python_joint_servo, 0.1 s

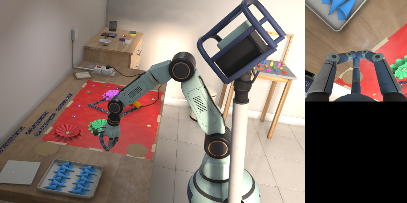R joints 6 17 110 2 34 66, 461 -46 830, 13 -1 -99, 29 -96 5, 0, tips 0 -8 144, 7 4 143, -6 4 143. Torso joints 158. Base. Camera 218 1137 1722, 4 -89 -45, -99 -11 13
arm.servo_j([0.097, 0.303, 1.923, 0.039, 0.592, 1.148])
arm.gripper.move(0.000)
arm.move_thumb(0.000, -0.008, 0.144)
arm.move_index(0.007, 0.004, 0.143)
arm.move_middle(-0.006, 0.004, 0.143)
torso.move(0.158)
base.move(0.000, 0.000, 0.000)

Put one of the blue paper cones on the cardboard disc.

arm.servo_j([0.044, 0.338, 1.864, 0.025, 0.572, 0.787])
arm.gripper.move(0.010)
arm.move_thumb(0.000, -0.012, 0.146)
arm.move_index(0.011, 0.007, 0.147)
arm.move_middle(-0.011, 0.006, 0.146)
